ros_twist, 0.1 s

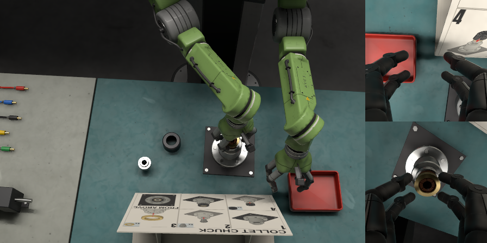R 425 108 986, 0 0 -100, 61 -79 0, 39, tips 18 -28 147, 18 27 147, -18 27 147, -18 -27 147. L 525 279 968, 33 5 -94, 19 -98 1, 54, tips 18 35 147, 18 -35 147, -18 -35 147, -18 35 146. Base. Camera 858 82 2175, -36 -10 -93, -19 98 -3

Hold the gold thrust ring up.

right_twist: {linear: {x: -0.002, y: -0.007, z: -0.012}, angular: {x: 0.00, y: 0.00, z: 0.00}}
right_gripper: {position: 0.039}
right_thumb: {thumb_x: 0.000, thumb_y: 0.000, thumb_z: 0.000}
right_index: {index_x: 0.000, index_y: 0.000, index_z: 0.000}
right_middle: {middle_x: 0.000, middle_y: 0.000, middle_z: 0.000}
right_ring: {ring_x: 0.000, ring_y: 0.000, ring_z: 0.000}
left_twist: {linear: {x: -0.003, y: -0.004, z: 0.003}, angular: {x: 0.00, y: 0.00, z: 0.00}}
left_gripper: {position: 0.054}
left_thumb: {thumb_x: 0.000, thumb_y: 0.000, thumb_z: 0.000}
left_index: {index_x: 0.000, index_y: 0.000, index_z: 0.000}
left_middle: {middle_x: 0.000, middle_y: 0.000, middle_z: 0.000}
left_ring: {ring_x: 0.000, ring_y: 0.000, ring_z: 0.000}
cmd_vel: {linear: {x: 0.000, y: 0.000}, angular: {z: 0.00}}
